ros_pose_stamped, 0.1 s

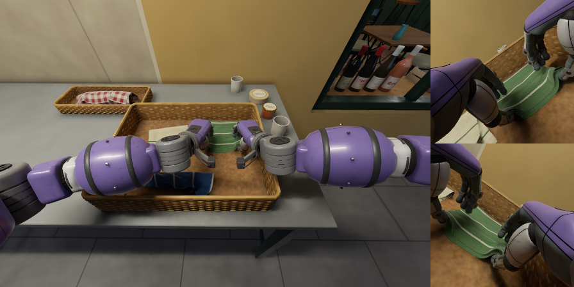R 563 -79 39, 38 15 -91, 89 19 40, 34, tips 15 23 124, 21 71 125, 4 72 125, -13 72 121. L 566 26 40, 38 -15 -91, -89 21 -40, 34, tips 15 -23 124, 21 -71 126, 4 -71 126, -12 -72 122. Base. Head 0 49. Camera 178 0 464, 66 0 -75, 0 -100 0
right_pose: {position: {x: 0.5630, y: -0.0793, z: 0.0392}, orientation: {x: 0.610, y: 0.764, z: 0.180, w: 0.106}}
right_gripper: {position: 0.0337}
right_thumb: {thumb_x: 0.0150, thumb_y: 0.0227, thumb_z: 0.1241}
right_index: {index_x: 0.0209, index_y: 0.0712, index_z: 0.1251}
right_middle: {middle_x: 0.0037, middle_y: 0.0715, middle_z: 0.1250}
right_ring: {ring_x: -0.0126, ring_y: 0.0720, ring_z: 0.1214}
left_pose: {position: {x: 0.5657, y: 0.0262, z: 0.0400}, orientation: {x: -0.603, y: 0.770, z: -0.180, w: 0.104}}
left_gripper: {position: 0.0336}
left_thumb: {thumb_x: 0.0151, thumb_y: -0.0226, thumb_z: 0.1244}
left_index: {index_x: 0.0210, index_y: -0.0710, index_z: 0.1257}
left_middle: {middle_x: 0.0039, middle_y: -0.0714, middle_z: 0.1257}
left_ring: {ring_x: -0.0123, ring_y: -0.0718, ring_z: 0.1217}
base: {forward: 0.0000, left: 0.0000, turn_left: 0.000}
head: {pan: 0.001, tilt: 0.850}

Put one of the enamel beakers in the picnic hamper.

right_pose: {position: {x: 0.5541, y: -0.0809, z: 0.0461}, orientation: {x: 0.613, y: 0.766, z: 0.169, w: 0.093}}
right_gripper: {position: 0.0338}
right_thumb: {thumb_x: 0.0151, thumb_y: 0.0229, thumb_z: 0.1241}
right_index: {index_x: 0.0209, index_y: 0.0708, index_z: 0.1251}
right_middle: {middle_x: 0.0037, middle_y: 0.0716, middle_z: 0.1250}
right_ring: {ring_x: -0.0126, ring_y: 0.0721, ring_z: 0.1213}
left_pose: {position: {x: 0.5561, y: 0.0274, z: 0.0466}, orientation: {x: -0.606, y: 0.772, z: -0.170, w: 0.091}}
left_gripper: {position: 0.0337}
left_thumb: {thumb_x: 0.0153, thumb_y: -0.0232, thumb_z: 0.1251}
left_index: {index_x: 0.0210, index_y: -0.0711, index_z: 0.1256}
left_middle: {middle_x: 0.0040, middle_y: -0.0715, middle_z: 0.1257}
left_ring: {ring_x: -0.0122, ring_y: -0.0719, ring_z: 0.1217}
base: {forward: 0.0000, left: -0.0001, turn_left: 0.000}
head: {pan: 0.002, tilt: 0.849}
